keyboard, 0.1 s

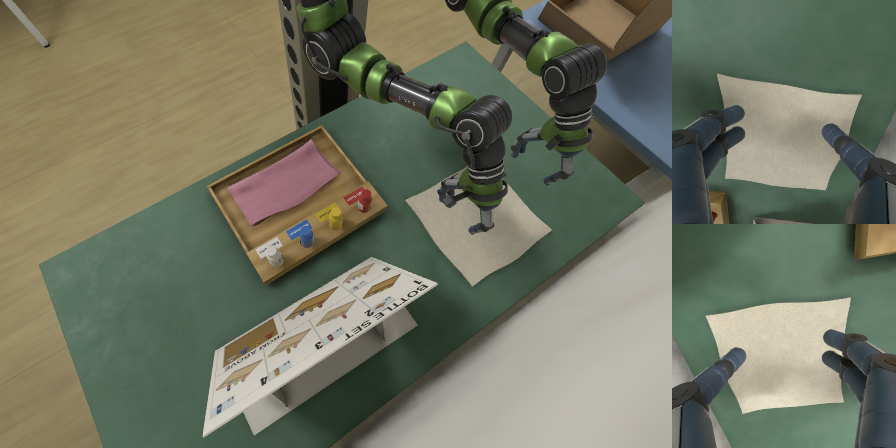R 280 702 327, -2 100 2, -51 -2 86, 76, tips 0 -47 146, 12 46 146, -12 45 147. L 470 703 449, -1 100 2, 57 2 -82, 76, tips 0 47 145, 12 -46 147, -12 -46 147. Base. Camera 844, 1 92 39, 100 -1 0

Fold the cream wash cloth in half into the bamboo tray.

R> d2 f1 s1 L> d1 f1 s1
